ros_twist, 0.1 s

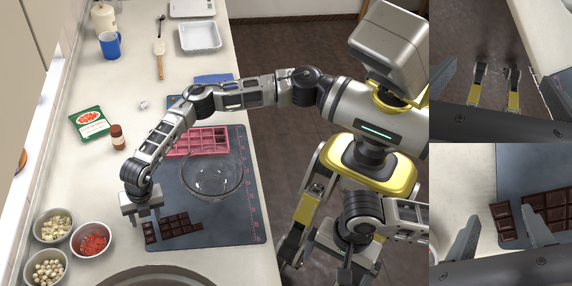R 516 -441 38, 0 0 -100, -78 62 0, 55. L 463 56 228, 0 0 -100, 0 -100 0, 110. Base. Camera 913 60 1011, -56 -38 -73, -56 83 0

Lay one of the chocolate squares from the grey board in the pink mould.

right_twist: {linear: {x: 0.000, y: 0.000, z: 0.000}, angular: {x: 0.00, y: 0.00, z: -0.02}}
right_gripper: {position: 0.052}
left_twist: {linear: {x: 0.000, y: 0.000, z: 0.000}, angular: {x: 0.00, y: 0.00, z: 0.00}}
left_gripper: {position: 0.110}
cmd_vel: {linear: {x: 0.000, y: 0.000}, angular: {z: 0.00}}
